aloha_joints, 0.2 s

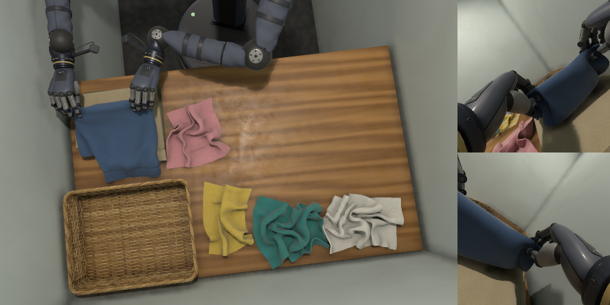R joints 21 60 -29 97 36 -3 26, 645 -335 117, 72 24 -66, 62 21 76, 0, tips 21 45 122, 24 61 126, 4 59 126, -13 54 122, -28 55 109. L joints 62 -3 -93 88 -24 -88 92, 582 -148 118, 75 -5 -65, -65 4 -76, 0, tips 20 -46 121, 21 -63 127, 4 -58 125, -12 -52 122, -28 -53 109. Torso joints 640. Base. Camera 765 191 1169, -9 -2 -100, -22 98 0
[1.087, -0.045, -1.616, 1.541, -0.416, -1.544, 1.604, 0.00, 0.020, -0.046, 0.121, 0.021, -0.063, 0.127, 0.004, -0.058, 0.125, -0.012, -0.052, 0.122, -0.028, -0.053, 0.109, 0.363, 1.045, -0.503, 1.685, 0.631, -0.048, 0.447, 0.00, 0.021, 0.045, 0.122, 0.024, 0.061, 0.126, 0.004, 0.059, 0.126, -0.013, 0.054, 0.122, -0.028, 0.055, 0.109, 0.640, 0.000, 0.000, 0.000]

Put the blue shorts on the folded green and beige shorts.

[1.019, -0.061, -1.622, 1.539, -0.501, -1.562, 1.601, 0.00, 0.022, -0.079, 0.100, 0.019, -0.032, 0.113, 0.005, -0.044, 0.118, -0.013, -0.052, 0.121, -0.027, -0.053, 0.109, 0.233, 1.029, -0.409, 1.699, 0.602, 0.013, 0.428, 0.00, 0.021, 0.079, 0.100, 0.020, 0.036, 0.114, 0.005, 0.046, 0.120, -0.012, 0.054, 0.121, -0.028, 0.055, 0.109, 0.639, 0.000, 0.000, 0.000]
